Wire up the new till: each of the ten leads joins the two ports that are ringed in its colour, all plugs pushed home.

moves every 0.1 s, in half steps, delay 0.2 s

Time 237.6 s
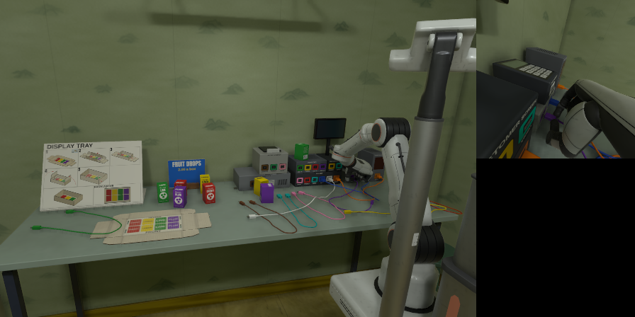C515 R658634622509591541596481521000t525551654i526578657m509564588r486561579l469559572e624540491

R495496514
R495498514
R495500514500502500500t503523487i505476484
R496500508500502500500
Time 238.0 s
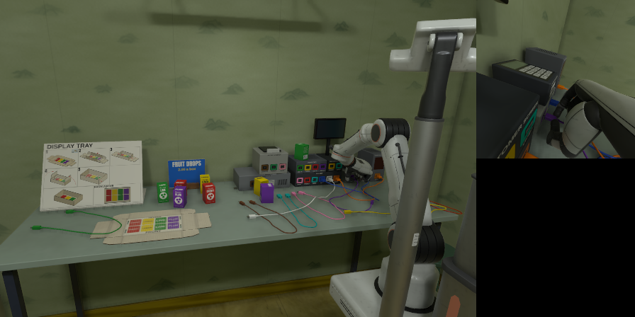C515 R658634623509591541596481519000t524551654i526579657m509564588r486561579l469559572e624541491

hold
hold
hold
hold
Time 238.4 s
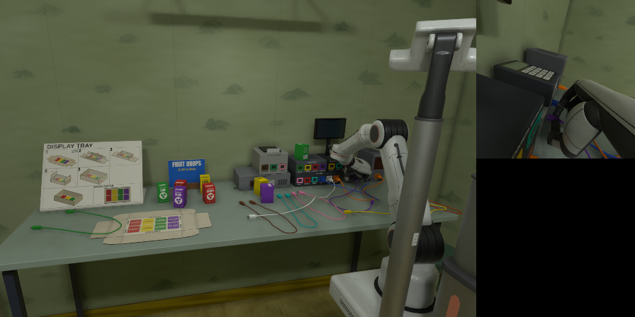C515 R657634625510590542597481518000t523551653i527579657m509564588r486561579l469559572e624542493

hold
R494498502500506503500
R494498502499514506500
R492498503499510498500
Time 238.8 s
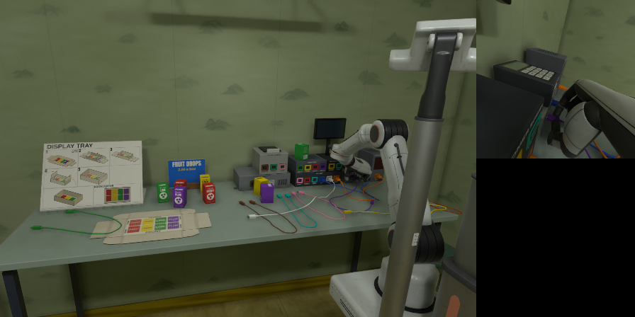C515 R658634625510590542597482518000t523551653i527579657m509564588r486561579l469559572e624542493

R494498505500500490500
R494500505501496492500t506523488
R494504505500496497500
R494502505499502506500
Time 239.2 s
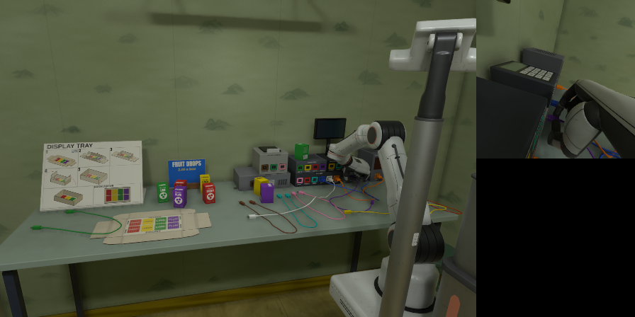C515 R657634625514590541597480513000t522551653i527579657m509564588r486561579l469559572e623544494

R495502506498506511500
R495500506498502504500
R495498506499496496500
R495498506501494494500
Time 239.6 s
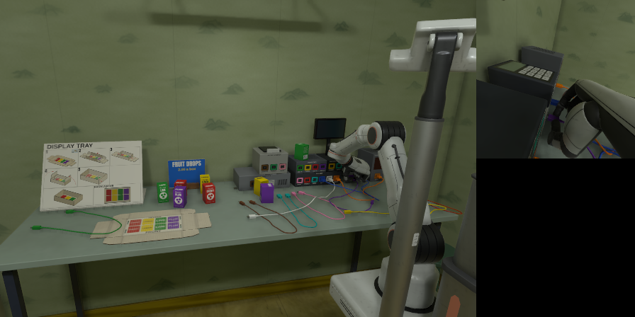C515 R657634625511591541598484510000t522551653i527579657m509564588r486561579l469559572e623544495

hold
hold
R493498508498504504500
R493496508499508506500
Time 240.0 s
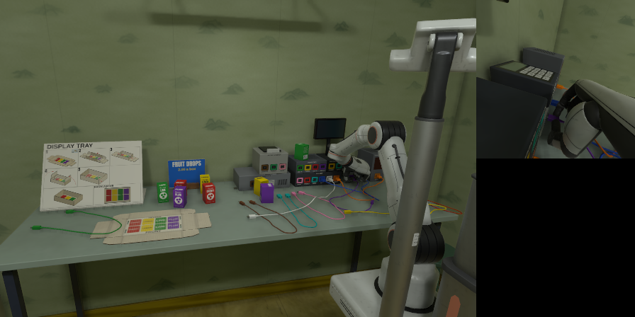C515 R657634625512590541597481512000t523551653i527579657m509564588r486561579l469559572e623544494

R493496508500502497500
R490498507500496490500
R492500509500494490500
R492502509500494497500
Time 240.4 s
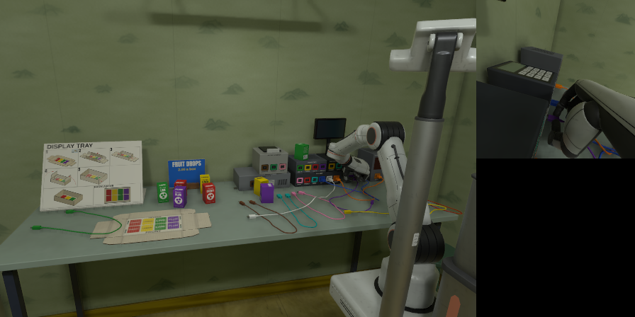C515 R657634625513590541598481509000t522552653i527579657m509564588r486561579l469559572e622544495

R493502510499500506500
R493500510498506511500
R493498510498502504500
R495498506499494496500
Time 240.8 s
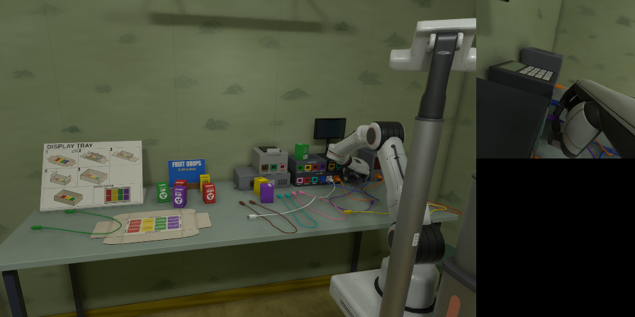C515 R657634625514590541598481510000t522551653i526579657m509564588r486561579l469559572e622544495

hold
hold
R496498501
R496498498
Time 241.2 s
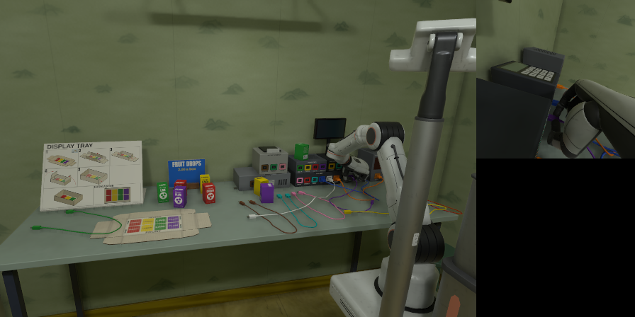C515 R657634626513590541598482511000t523551653i527579657m509564588r486561579l469559572e622545496

R496498495
R498498494499498498500
R496498498
R495498504500500500500
R494498509
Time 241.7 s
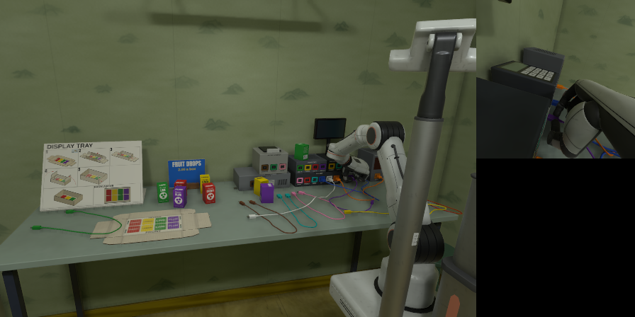C515 R657634625513590541598481511000t524551653i527579657m509564588r486561579l469559572e622544495

R494498515
R492498513
hold
hold
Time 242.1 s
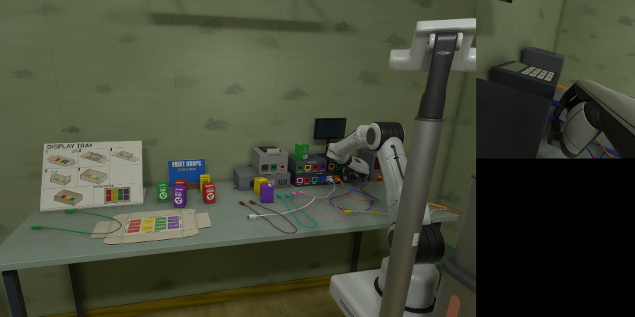C515 R657634626513591540598481511000t522551653i526579657m509564588r486561579l469559572e622545496

R490498510t503512495i502487493
R487498512t500499500i500499500
Ri500501500
R490498507499498498500t501497500
R494498499t500497500i500500499
